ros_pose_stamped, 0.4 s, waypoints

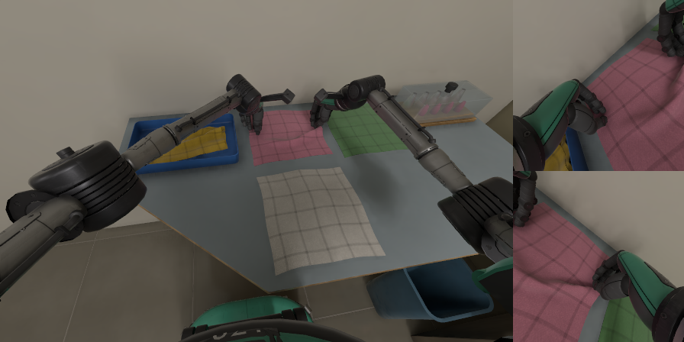R 640 -300 14, 0 8 -100, 100 9 1, 0, tips 16 44 122, 21 56 124, 4 56 124, -13 54 121, -28 56 109. L 649 -104 16, -1 -9 -100, -98 19 -1, 7, tips 15 -29 124, 21 -47 124, 4 -54 126, -13 -47 122, -28 -49 109. Base. Head -9 46. Camera 130 -12 471, 60 -10 -80, -15 -99 2
right_pose: {position: {x: 0.6400, y: -0.3001, z: 0.0140}, orientation: {x: -0.672, y: -0.739, z: -0.030, w: 0.025}}
right_gripper: {position: 0.0000}
right_thumb: {thumb_x: 0.0155, thumb_y: 0.0443, thumb_z: 0.1218}
right_index: {index_x: 0.0205, index_y: 0.0558, index_z: 0.1244}
right_middle: {middle_x: 0.0042, middle_y: 0.0555, middle_z: 0.1236}
right_ring: {ring_x: -0.0127, ring_y: 0.0540, ring_z: 0.1213}
right_little: {little_x: -0.0278, little_y: 0.0561, little_z: 0.1092}
left_pose: {position: {x: 0.6494, y: -0.1036, z: 0.0161}, orientation: {x: 0.634, y: -0.772, z: 0.032, w: 0.031}}
left_gripper: {position: 0.0068}
left_thumb: {thumb_x: 0.0148, thumb_y: -0.0290, thumb_z: 0.1241}
left_index: {index_x: 0.0207, index_y: -0.0471, index_z: 0.1242}
left_middle: {middle_x: 0.0044, middle_y: -0.0544, middle_z: 0.1257}
left_ring: {ring_x: -0.0127, ring_y: -0.0472, ring_z: 0.1219}
left_little: {little_x: -0.0276, little_y: -0.0489, little_z: 0.1088}
base: {forward: 0.0000, left: 0.0000, turn_left: 0.000}
head: {pan: -0.150, tilt: 0.801}

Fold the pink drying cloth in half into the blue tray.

right_pose: {position: {x: 0.6400, y: -0.2999, z: 0.0128}, orientation: {x: -0.672, y: -0.739, z: -0.029, w: 0.026}}
right_thumb: {thumb_x: 0.0150, thumb_y: 0.0463, thumb_z: 0.1243}
right_index: {index_x: 0.0213, index_y: 0.0502, index_z: 0.1254}
right_middle: {middle_x: 0.0041, middle_y: 0.0504, middle_z: 0.1248}
right_ring: {ring_x: -0.0127, ring_y: 0.0478, ring_z: 0.1213}
right_little: {little_x: -0.0276, little_y: 0.0485, little_z: 0.1094}
left_pose: {position: {x: 0.6488, y: -0.1023, z: 0.0129}, orientation: {x: 0.635, y: -0.771, z: 0.030, w: 0.032}}
left_gripper: {position: 0.0000}
left_thumb: {thumb_x: 0.0153, thumb_y: -0.0389, thumb_z: 0.1246}
left_index: {index_x: 0.0208, index_y: -0.0461, index_z: 0.1240}
left_middle: {middle_x: 0.0042, middle_y: -0.0547, middle_z: 0.1260}
left_ring: {ring_x: -0.0127, ring_y: -0.0476, ring_z: 0.1218}
left_little: {little_x: -0.0275, little_y: -0.0488, little_z: 0.1088}
base: {forward: 0.0000, left: 0.0001, turn_left: 0.000}
head: {pan: -0.153, tilt: 0.801}
